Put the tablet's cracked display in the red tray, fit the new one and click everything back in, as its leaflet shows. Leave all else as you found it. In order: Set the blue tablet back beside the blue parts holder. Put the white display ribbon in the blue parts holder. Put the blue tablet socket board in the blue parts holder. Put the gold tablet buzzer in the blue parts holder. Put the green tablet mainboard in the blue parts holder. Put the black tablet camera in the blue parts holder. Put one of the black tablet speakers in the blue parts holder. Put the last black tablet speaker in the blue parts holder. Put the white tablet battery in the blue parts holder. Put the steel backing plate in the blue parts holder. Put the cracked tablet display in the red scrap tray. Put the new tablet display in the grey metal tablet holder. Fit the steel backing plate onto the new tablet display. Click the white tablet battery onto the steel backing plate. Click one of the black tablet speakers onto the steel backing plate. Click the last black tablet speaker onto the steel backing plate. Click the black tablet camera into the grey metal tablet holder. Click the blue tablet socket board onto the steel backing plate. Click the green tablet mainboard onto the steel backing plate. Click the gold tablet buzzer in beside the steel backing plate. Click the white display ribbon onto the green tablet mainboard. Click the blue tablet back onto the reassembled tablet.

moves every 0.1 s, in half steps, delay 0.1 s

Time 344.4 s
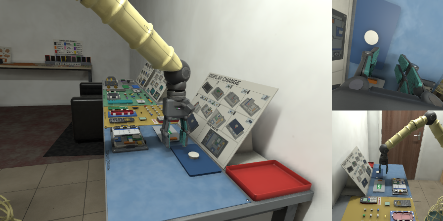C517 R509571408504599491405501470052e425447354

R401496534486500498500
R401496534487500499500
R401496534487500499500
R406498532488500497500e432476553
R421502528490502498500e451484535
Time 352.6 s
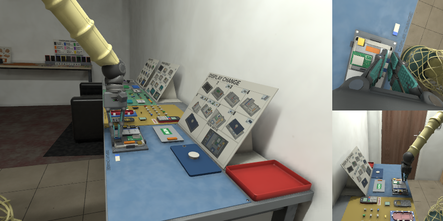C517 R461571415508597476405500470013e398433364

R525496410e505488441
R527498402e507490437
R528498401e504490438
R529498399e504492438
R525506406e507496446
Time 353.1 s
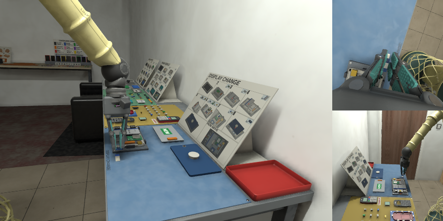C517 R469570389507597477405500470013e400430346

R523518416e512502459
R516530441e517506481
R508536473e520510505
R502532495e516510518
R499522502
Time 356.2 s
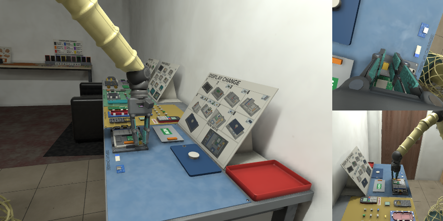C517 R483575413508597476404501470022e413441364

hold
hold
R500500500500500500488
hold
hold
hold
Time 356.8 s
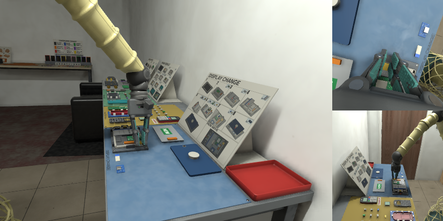C517 R483575413508597476404501470015e413441364

R500496500
R500488500
R504478495500500500490
R516474485
R535478467
R555488448e525506459
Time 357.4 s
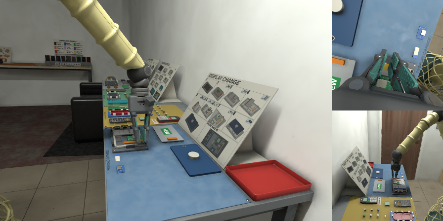C517 R486571411508597476405501470015e413440360

R569496435e537512453
R574500428e539516454
R570506433e537518462
R565518440e536522470
R546530457e531522485
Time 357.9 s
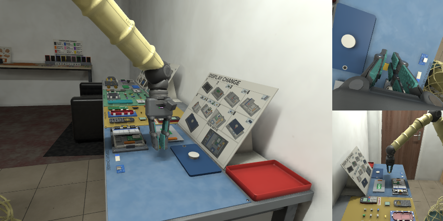C517 R505571393507597476404500471015e424445348

R522536481e522518499
R502532496
R497524501
R499514502
hold
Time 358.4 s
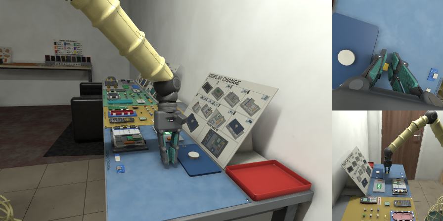C517 R509579389508597476404501470015e427448349

hold
R500500500
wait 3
R500500500500500500523
hold
hold
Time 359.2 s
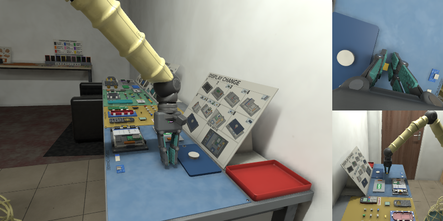C517 R509579389508597476404501470034e427448349

hold
R499496502
R499486502
R495472506
R485456518
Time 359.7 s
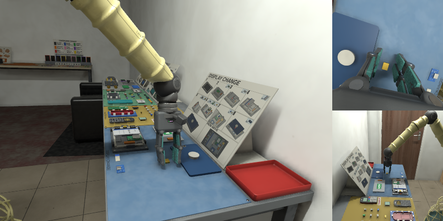C517 R509577389508597476404500470038e426447349

R471456535e472478509
R451474559e470482526
R437492579e468486545
R432498586e467488553
R430500585e468490551
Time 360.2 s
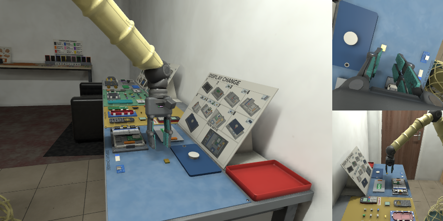C517 R495570406508597476404501470038e417442358

R432500581e469492549
R436502577e472496547
R446508565e477500540
R461512546e489504530
R480516524
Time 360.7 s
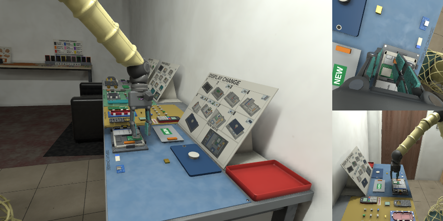C517 R480571425508597476404501470038e410442370

R491516509
R497518503
R500514500
hold
hold
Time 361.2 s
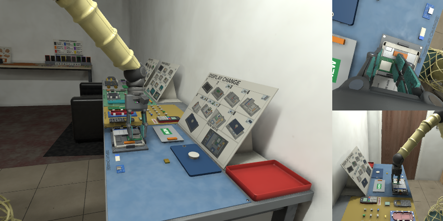C517 R479575426508597476404500470038e411443372

hold
R499500502500500500485
hold
hold
hold
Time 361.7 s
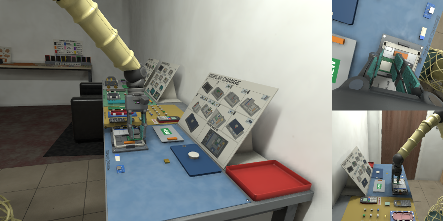C517 R478575426508597476405500470029e411443372

R500496500
R500490500500500500492
R502482495
R506478483
R511476461e497486463
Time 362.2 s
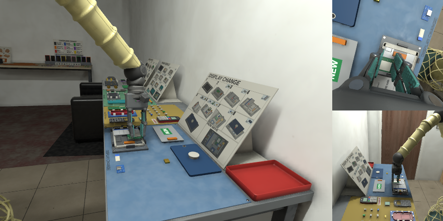C517 R479572424508597476404500470029e410441370

R519484434e504484449
R526494413e507486442
R529500403e508488440
R530498400e507490437
R530498400e507490437
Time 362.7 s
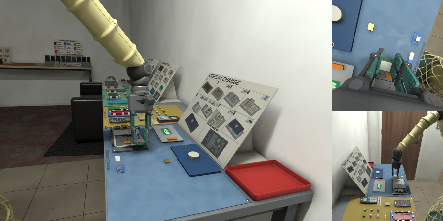C517 R486570402508597476405500470029e412438354

R529504403e509494442
R524516414e513500453
R518526436e515506472
R510534469e515510496
R503534493e515510511
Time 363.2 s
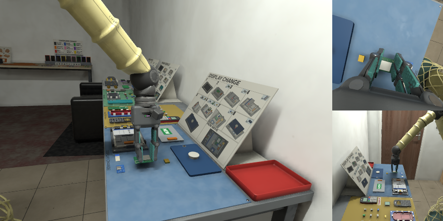C517 R492575382507597476404500470029e416439344

R499526502e511508514
R499514502
hold
R500504500
hold
hold
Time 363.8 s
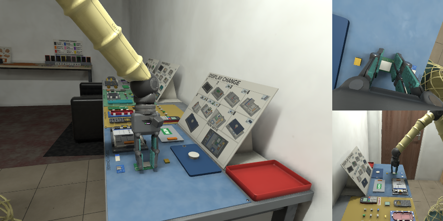C517 R492579382508597476404500470029e417440345

R500500500
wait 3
R500500500500500500510
R500500500500500500509
hold
hold
R499498502
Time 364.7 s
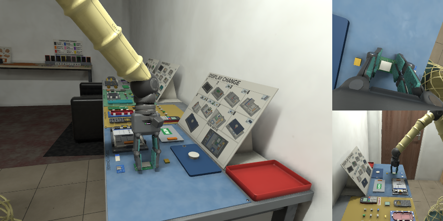C517 R492579382508597476404500470038e417440345

R499490502
R499478502
R495462511
R488456525
R478468554e480490519
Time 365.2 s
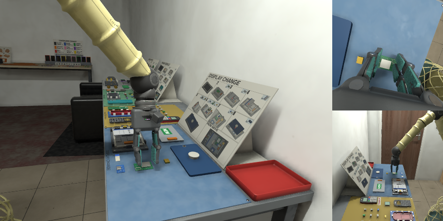C517 R491573384508597476404500470038e413437345

R467486577e486496540
R463498591e487500553
R461500594e485504557
R461500590e486504555
R461500590e486504555
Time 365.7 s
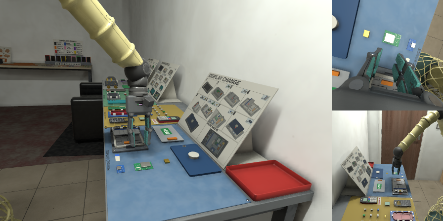C517 R482570406508597476405500470038e409437359

R461500590e486506555
R460500592e485510552
R463498591e485510552
R461500590e487512553
R463500591e492514547
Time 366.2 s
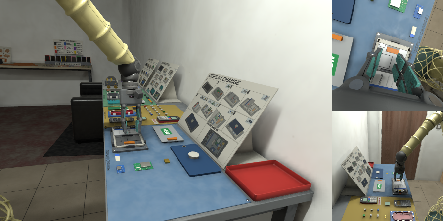C517 R471569431508597476404500470038e404440375

R463502586e512520527
R469504574e517520521
R476508557e520518514
R485512537e525516503
R493516516e524514496
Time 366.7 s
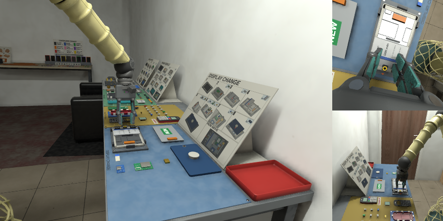C517 R462571451508597476405500470038e408445381

Re513506495
hold
R500500500
hold
hold
